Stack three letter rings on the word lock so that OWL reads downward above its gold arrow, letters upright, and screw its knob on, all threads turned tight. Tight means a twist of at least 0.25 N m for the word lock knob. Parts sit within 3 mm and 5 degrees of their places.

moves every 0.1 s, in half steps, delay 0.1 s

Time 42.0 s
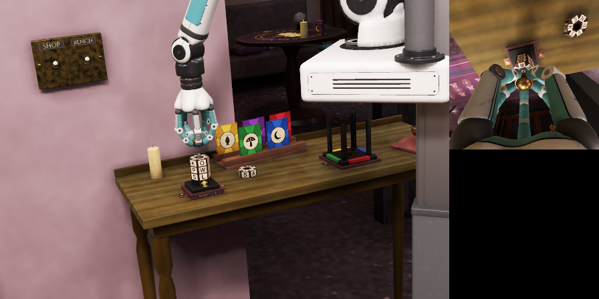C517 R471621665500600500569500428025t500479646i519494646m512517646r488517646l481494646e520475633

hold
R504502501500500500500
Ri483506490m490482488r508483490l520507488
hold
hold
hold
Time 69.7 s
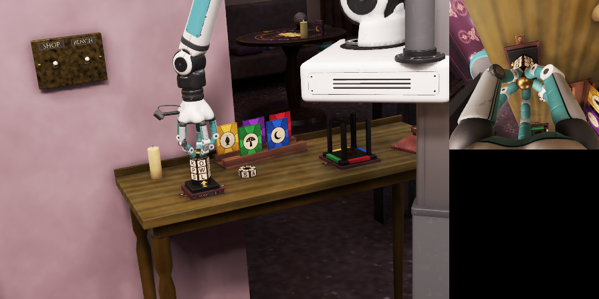C517 R471628665500600500573500568024t500480646i517490645m515514646r493518645l481498645e517480635

R503500499500538500500i479519484r504472484l528495484
R503500499500526500500i480520484m474485482r502471484l529493484
R503500499500522500500t501520488i480521483l529492483
R503500499500524500500t501520488i480522484m473486482r502471484l529492483
R503500499500498500500t501520488i481522483r501470483l530492482
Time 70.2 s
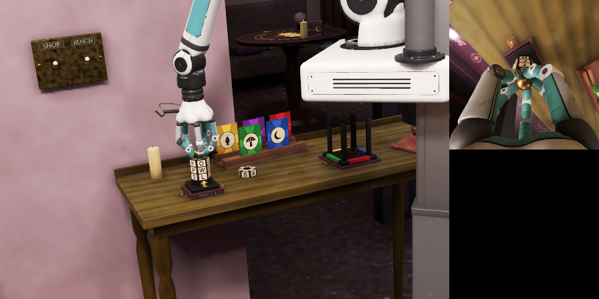C517 R471628665500600500592500540024t500480646i516489645m515513646r494518645l480498645e517480635

Rt501520488i481523483l530491482
hold
Rt501520488i481523484m474486482r502470483l531491482
Rt501520487i481524483r501469482
R503502499t501518490i481518485m477487485r506473484l528496484
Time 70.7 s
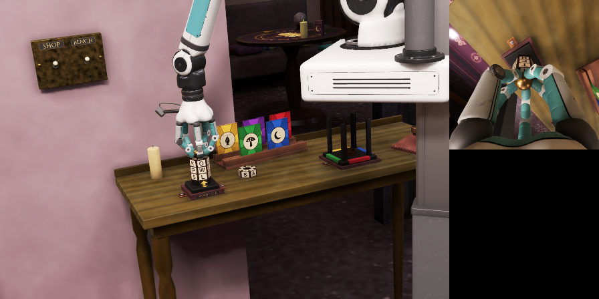C517 R471628665500600500591500542024t500480646i517490645m514514646r492518645l480497646e517480635

Rt500508496i492506495m491493495r503490495l512499495
Rt500500501i500499500m501499500r502500500l500501500
Rt500499500i501499500m501500500r501501500
Rl500500499
Rt500500499i501501499m500500499r499500499l500499499
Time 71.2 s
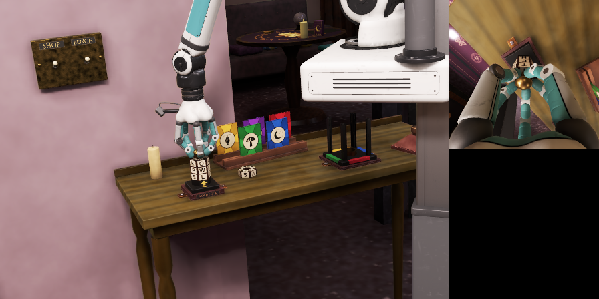C517 R471628665500600500591500541027t500478647i518489646m515515647r491520646l478497646e517480635

R503502499t500498499i502500499m500501499r498501499l499498499
R503492499t500494500i507500500m503506500r494504500l494496500
R503478499t500489500i513500501m505512500r490508501l491494501
R502454501t500488500i514499501m506513500r490509501l489494501
R502436501t500488500i513498501m506512500r491509501l489495501
R502426501t500489501i511497501m506510501r492509501l489495501
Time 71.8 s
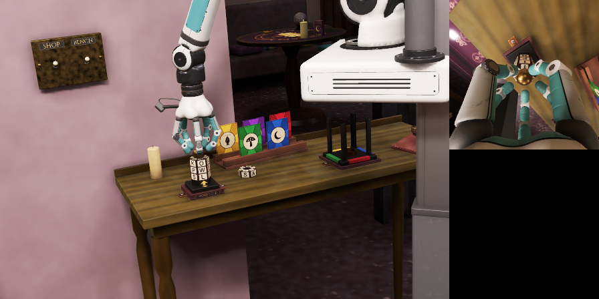C517 R472623665500600500591500541048t500467646i529489646m520525646r483526646l470491646e519476633

R502428501i509498500r494507500l491497500
R502442501t500496500m503504500r496504500
R502462501i503500500m501502500r498502500
R502482501l499499500
hold
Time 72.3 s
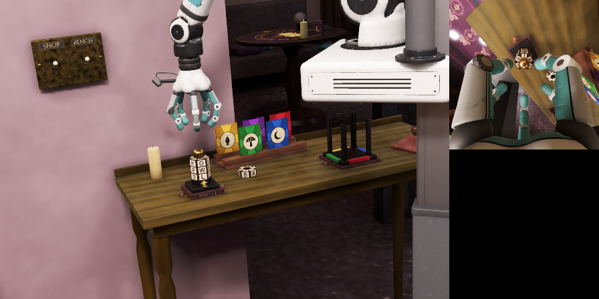C517 R471606665500600500591500541071t500456647i541486646m526535647r475535646l459487647e526466629

hold
hold
hold
hold
hold
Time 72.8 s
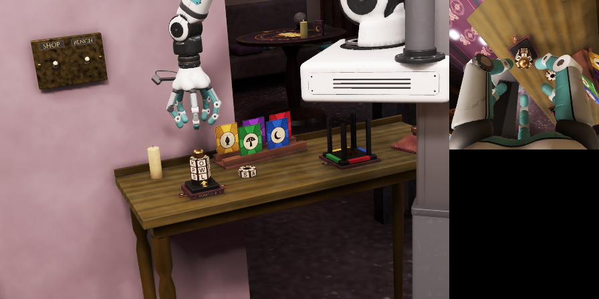C517 R471606665500600500591500541071t500456646i542486647m526535647r475535646l459486647e526466628

hold
hold
hold
hold
hold
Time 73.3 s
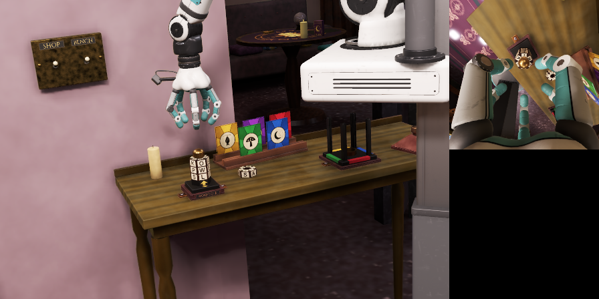C517 R471606665500600500591500541071t500456646i542486647m526535647r475535646l459486647e526466629

done
